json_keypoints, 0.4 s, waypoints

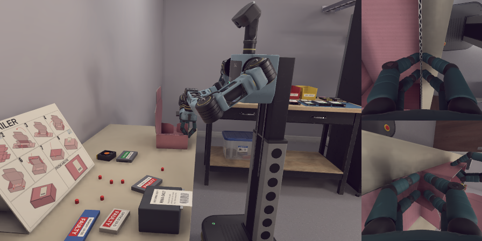R 341 -205 36, 2 79 -61, 2 61 79, 6, tips 18 -11 131, 19 11 131, -19 11 131, -19 -10 131. L 342 -25 49, 4 0 -100, -99 12 -4, 0, tips 19 5 130, 19 -7 130, -19 -7 131, -19 6 131. Base. Camera 497 1248 464, -9 -96 -25, -100 8 3
{"right": {"points": [338.6, -299.3, 109.6, 340.5, -212.7, 25.5, 341.1, -196.5, 46.4], "thumb": [18.4, -11.2, 131.0], "index": [18.6, 11.5, 131.0], "middle": [-18.6, 10.5, 131.1], "ring": [-18.6, -10.4, 130.6]}, "left": {"points": [337.5, -24.4, 169.4, 332.4, -23.3, 49.1, 352.2, -25.7, 49.9], "thumb": [18.6, 5.2, 130.4], "index": [18.6, -7.2, 130.4], "middle": [-18.6, -6.6, 131.3], "ring": [-18.6, 5.7, 131.0]}, "base": [0.0, 0.0, 0.000]}

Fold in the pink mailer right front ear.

{"right": {"points": [366.1, -233.5, 102.6, 368.7, -147.5, 17.9, 369.3, -130.8, 39.2], "thumb": [18.4, -11.4, 131.0], "index": [18.6, 11.6, 130.8], "middle": [-18.6, 11.7, 131.7], "ring": [-18.6, -10.7, 130.8]}, "left": {"points": [337.2, -24.6, 163.9, 331.5, -23.6, 43.6, 351.4, -26.0, 44.3], "thumb": [18.6, -14.0, 120.1], "index": [18.6, 24.7, 107.5], "middle": [-18.6, 27.1, 107.1], "ring": [-18.6, -26.2, 107.8]}, "base": [0.0, 0.1, 0.000]}
